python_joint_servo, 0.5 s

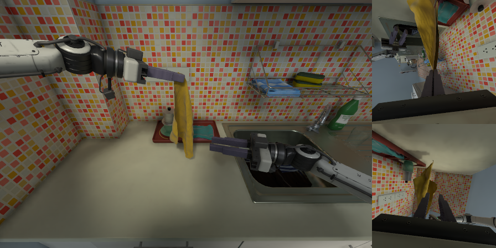R joints 44 61 -57 103 -26 35 -89, 510 -100 167, 33 94 -9, -94 33 0, 30. L joints 125 41 -119 92 -8 25 120, 595 21 373, 42 -86 -30, 90 44 0, 2. Torso joints 406. Base. Head 0 34. Camera 159 0 493, 82 0 -57, 0 -100 0
right.servo_j([0.766, 1.061, -0.987, 1.791, -0.457, 0.605, -1.547])
right.gripper.move(0.030)
left.servo_j([2.187, 0.721, -2.075, 1.600, -0.137, 0.430, 2.091])
left.gripper.move(0.002)
torso.move(0.406)
base.move(0.000, 0.000, 0.000)
head.move(0.001, 0.601)

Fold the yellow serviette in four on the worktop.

right.servo_j([0.935, 1.064, -1.304, 2.076, -0.629, 0.000, -1.346])
left.servo_j([2.187, 0.721, -2.075, 1.601, -0.137, 0.429, 2.091])
head.move(0.001, 0.603)
